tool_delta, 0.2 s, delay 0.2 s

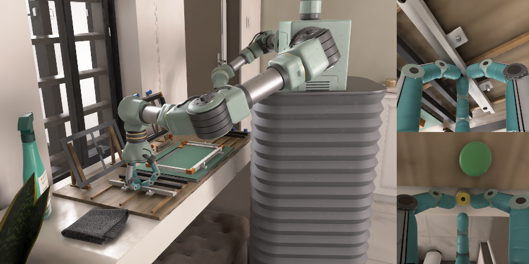R 83 487 1745, -5 99 -12, -59 7 81, 24, tips 0 -20 133, 18 10 133, -18 10 133. L -190 477 1042, 0 100 0, -44 0 -90, 9, tips 0 14 133, 10 -6 133, -10 -6 133. Base. Camera 504, -1 28 96, 100 3 0

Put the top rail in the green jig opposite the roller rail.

R500500500500500500499t500500500i500500500m500500500 L500500501500500500491t500498498i497502497m505504497 B500500500
